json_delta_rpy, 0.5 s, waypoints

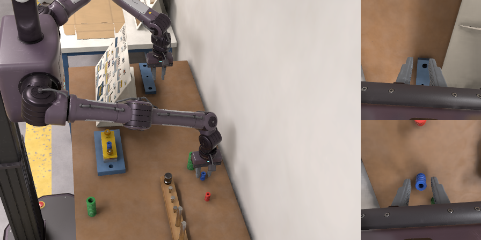R 646 -195 32, 0 0 -100, -100 -2 0, 37. L 536 284 151, 0 0 -100, -100 0 0, 29. Base. Camera 224 -1217 1401, 20 68 -70, 98 -20 8

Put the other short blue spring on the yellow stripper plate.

{"right": {"position": {"x": -2.4, "y": -1.6, "z": 0.0}, "rotation": {"roll": 0.0, "pitch": 0.2, "yaw": -0.9}}, "left": {"position": {"x": -1.0, "y": -0.1, "z": 0.5}}, "base": {"forward": -0.3, "left": 0.0, "turn_left": 0.0}}
